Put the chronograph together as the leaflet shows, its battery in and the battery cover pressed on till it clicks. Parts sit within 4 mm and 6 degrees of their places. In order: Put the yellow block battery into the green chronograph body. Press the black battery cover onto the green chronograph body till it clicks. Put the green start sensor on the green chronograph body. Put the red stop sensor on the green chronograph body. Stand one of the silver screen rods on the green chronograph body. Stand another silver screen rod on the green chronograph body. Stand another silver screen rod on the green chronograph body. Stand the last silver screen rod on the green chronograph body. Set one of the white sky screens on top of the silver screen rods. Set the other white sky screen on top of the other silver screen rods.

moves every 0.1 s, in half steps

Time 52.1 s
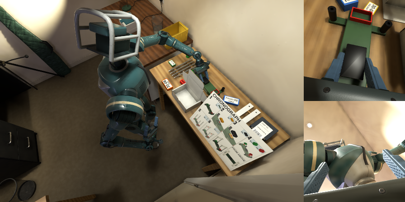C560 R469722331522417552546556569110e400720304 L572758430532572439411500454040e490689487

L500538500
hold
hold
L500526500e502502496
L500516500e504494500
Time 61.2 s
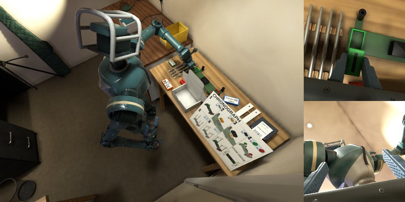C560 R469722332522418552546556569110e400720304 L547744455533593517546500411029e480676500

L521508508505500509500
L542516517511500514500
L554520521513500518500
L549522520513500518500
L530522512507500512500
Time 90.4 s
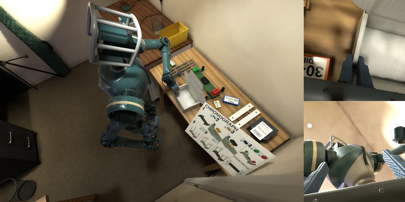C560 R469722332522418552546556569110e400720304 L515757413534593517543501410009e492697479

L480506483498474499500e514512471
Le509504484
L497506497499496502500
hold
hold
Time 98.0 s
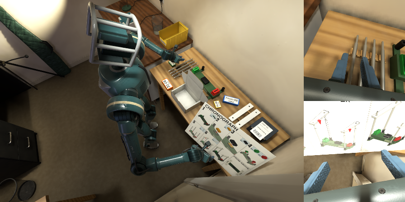C560 R551760291544587523574479436104e453714266 L531750488566564539551500414026e435691505

R519500521500502500500
R528498530
R529498533500502500500
R526498529501504498500
R519500527500504500500
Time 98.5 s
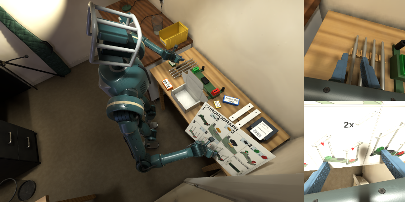C560 R557759298545587522573479434104e460716271 L532750488566564539551500414026e435691504

R514502530500506500500
R513504531500508500500
R512506533501510498500
R512504533499510497500
R512504535498508499500 L500500500
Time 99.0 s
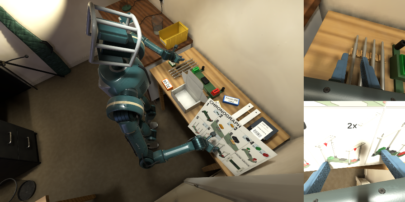C560 R560759305546586519568479430104e463719275 L531750488566564539551500414026e435691504

R512504533500508500500
R513504531500508500500
R511504531500508500500e511516531
R512504527499508497500
R510502522499508497500
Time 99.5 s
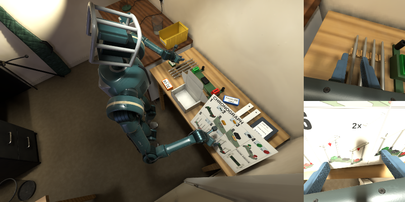C560 R563759313547587517564480426104e467722282 L531750488566564539551500414026e435691505

hold
R503502505
hold
hold
R485504489
R467504477
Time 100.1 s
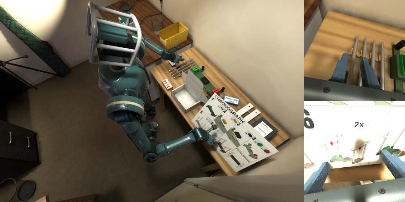C560 R563759314548587515562479425104e466723283 L531750488566564539551500414026e435691505

R448500465
R435498460500500500500
R419494464503502505500
R408494473505504510500e423484465
R401514489507510517500
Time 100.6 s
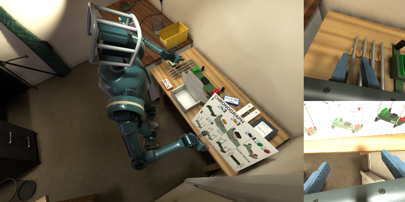C560 R544758306545588516562482423104e449720273 L531750488566564539551500414026e435691505

R403544502509514524500
R413572510509516530500
R422590513509518530500
R427596519510518528500
R427594525512516527500e468520534
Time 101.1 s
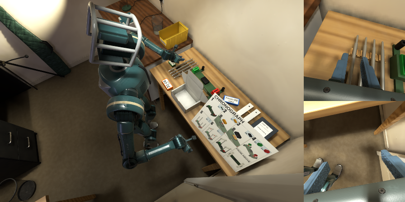C560 R522777308526595518551503414104e437721275 L531750488566564539551500414026e435691505

R427590531513516525500
R428586534514514521500
R428586536514514521500
R428586536515514519500
R427584538515516518500
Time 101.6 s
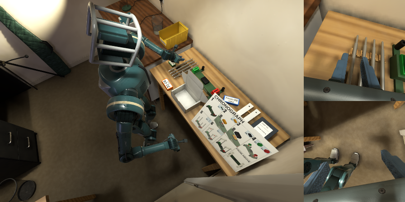C560 R503800317509595529537523410104e429725284 L531750488566564539551500414026e435691505

R425582537516518516500e466512540
R425578539520522511500e459508543
R424576541522528505500
R435564534519526500500
R460538519511516499500
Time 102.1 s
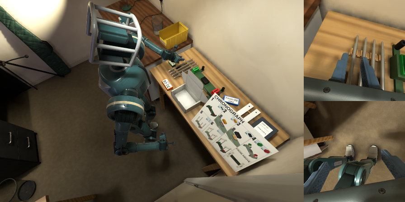C560 R484820327509590543515541410104e419727294 L531750488566564539551500414026e435691505

hold
hold
hold
L506500500499504497496
L513498498499506497500
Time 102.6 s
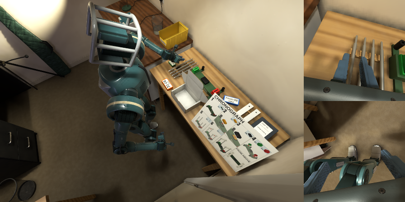C560 R483821327511589544513543410104e418727295 L532750488567564538550500413022e435691505

L511498499
L504500499500502500500
hold
hold
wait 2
L511520506
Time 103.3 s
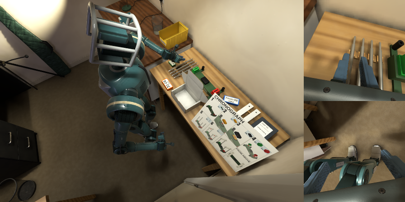C560 R483821327511589544513543410104e418727295 L533750488568564537548499412022e435691505

L520540511
L525556514
L523558514502500501500e507548473
L516554509e504542474
L509542505e502530480
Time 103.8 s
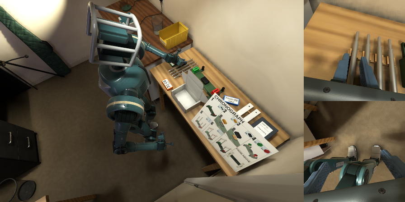C560 R483821327511589544513543410104e418727295 L539764491567564537548500412022e437702499

L503528503e502518488
L500518500e500512494
L498510499e499506497
L500504500e501502498
hold
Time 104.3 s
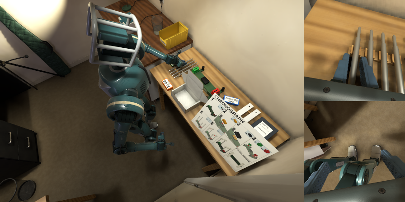C560 R483821327511589544513542410104e418727295 L539767491568564537548500412022e437704497

hold
L500500500500500500478
hold
hold
hold
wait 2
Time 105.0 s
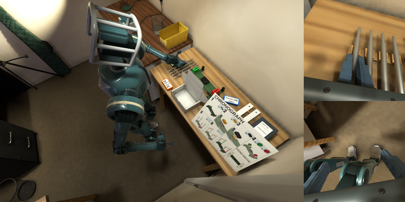C560 R483821327511589544513543410104e418727295 L539767491568564537548500412010e437704497

L500482500
L501462498497500501500
L507444492492504499500
L518438485484508497500
L526448477475512494500
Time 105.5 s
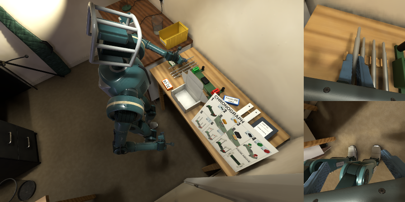C560 R483821327511589544513543410104e418727295 L540757490569565532546495411010e438697502

L533464471467514492500
L533474469463512492500
L533474471461510496500
L530472472460506500500
L528470473460502502500
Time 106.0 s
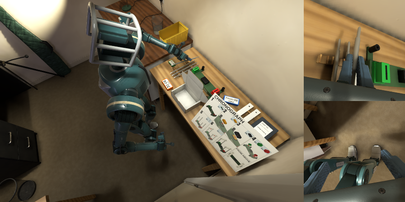C560 R483821327511589544513543410104e418727295 L549749482574568503537464414010e442688506

L523472474461500504500
L521470475460496506500
L520470477462492509500
L517470478463490509500
L515472480465488512500
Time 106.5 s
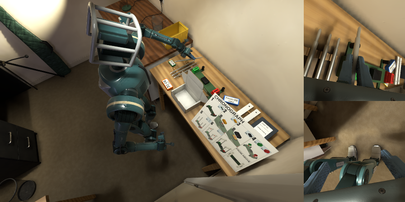C560 R483821327511589544513543410104e418727295 L554741476570569483544439434010e447683508

L514470481464486514500e512510495
L514470481466484514500e513514494
L512472483468482515500
L514472483470480516500
L514474481470480516500
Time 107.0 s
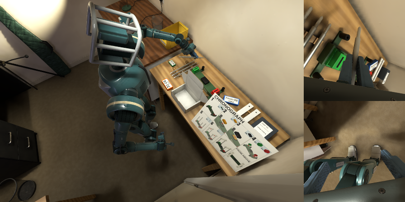C560 R483821327511589544513543410104e418727295 L558734471565571472561430462010e451686507

L514476481470478516500
L512476481472478516500
L514478481474476515500
L515478480474476515500
L514480477474476517500
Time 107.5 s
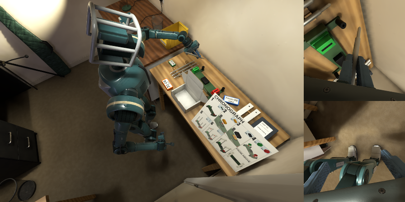C560 R483821327511589544513543410104e418727295 L562728466561572467575434494010e456690504

L514480477474474517500
L516484478476474517500
L516486476476474517500
L519486474476474517500
L520488471476474517500
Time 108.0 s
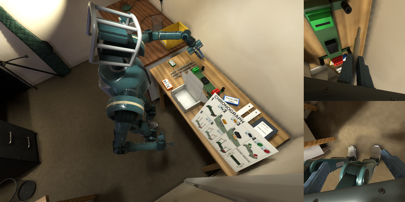C560 R483821327511589544513543410104e418727295 L566724460558574465582449526010e463694500

L521490467476472517500
L522492465477472518500
L525496462477472518500
L528498459477474518500
L532502453477474518500
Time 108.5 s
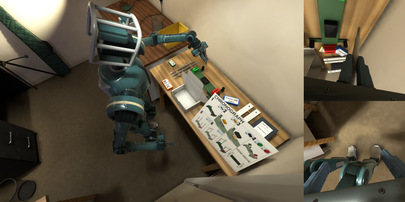C560 R483821327511589544513543410104e418727295 L572722450555575463578471555010e473698493

L535504450477474518500
L539510443477472518500
L541514438479474519500
L538516441482478517500
L532512453486484512500
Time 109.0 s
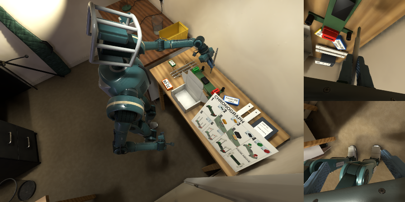C560 R483821327511589544513543410104e418727295 L583725436551577461565495576010e486702481

L517508474491490508500
hold
L500500500500500500500
hold
L503502499
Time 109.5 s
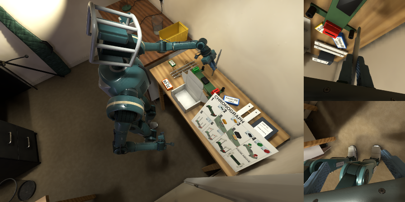C560 R483821327511589544513543410104e418727295 L585726432550577460562500578010e489703477

L514510488
L531520474
L550530461
L559536454
L559532447
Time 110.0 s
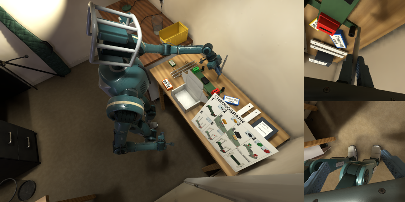C560 R483821327511589544513543410104e418727295 L595733424549577460562500578010e496702468

L554524442
L549512440
L541506444
L526508464
L511514485
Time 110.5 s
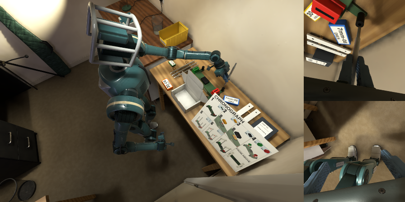C560 R483821327511589544513543410104e418727295 L606736411550577460562500578010e506698453

hold
hold
hold
hold
L498506499
L498510499499500502500
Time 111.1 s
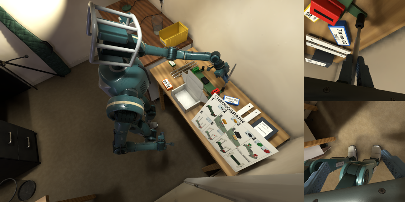C560 R483821327511589544513543410104e418727295 L606738411550577460562500578010e506698452

L501510498
L503508499
L500508500
L499510502
hold
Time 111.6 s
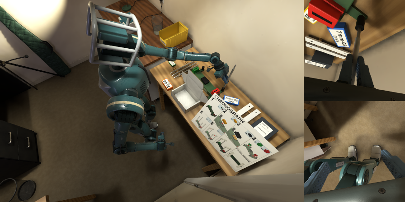C560 R483821327511589544513543410104e418727295 L606740411550577460562501578010e506699451

hold
hold
hold
L498512499
L500522500
L500528500
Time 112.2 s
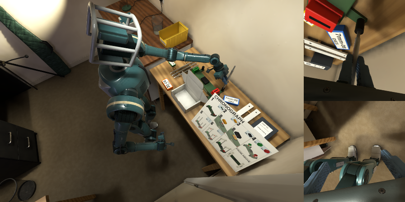C560 R483821327511589544513543410104e418727295 L606743411550577460562501578010e506699451

L500524500
L498520499
L499516502
L499514502
L499510502
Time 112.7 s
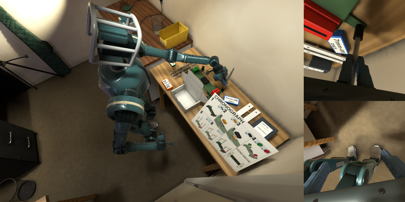C560 R483821327511589544513543410104e418727295 L606748411550577460562501578010e505700449

hold
hold
L499506502502500501516
hold
L500504500
hold
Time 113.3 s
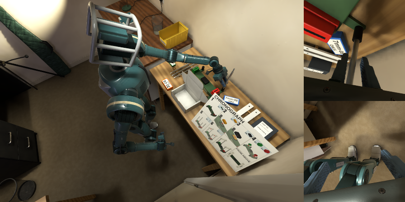C560 R483821327511589544513543410104e418727295 L606749411550577460562500578026e505700449

hold
hold
hold
hold
hold
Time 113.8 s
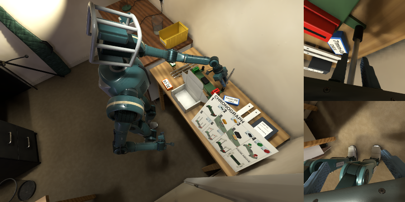C560 R483821327511589544513543410104e418727295 L606748411550577460562500578026e505700449

hold
hold
hold
hold
hold
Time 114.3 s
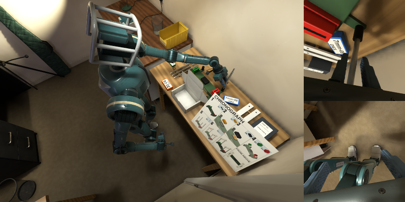C560 R483821327511589544513543410104e418727295 L606748411550577460562500578026e505700449

L488494511
L474486521
L460478533498500499500
L450470539
L443458547500502500500
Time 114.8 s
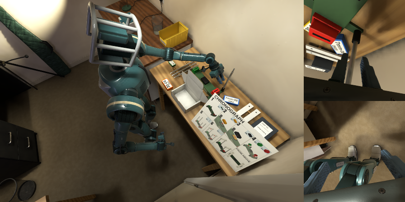C560 R483821327511589544513543410104e418727295 L598744417550577460562500578026e499705459

L442446549503504499500
L448438544511510493500
L458432539521514486500
L469432532526518483500
L474438528528520484500
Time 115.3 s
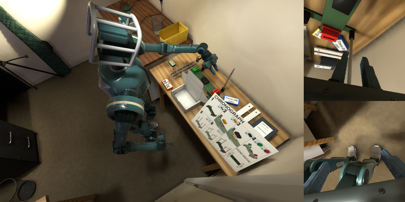C560 R483821327511589544513543410104e418727295 L586728428553577465569485571026e490704475

L479440527526520483500
L479440527527520481500
L479440527527520481500
L477442526527520481500
L477442526528520484500
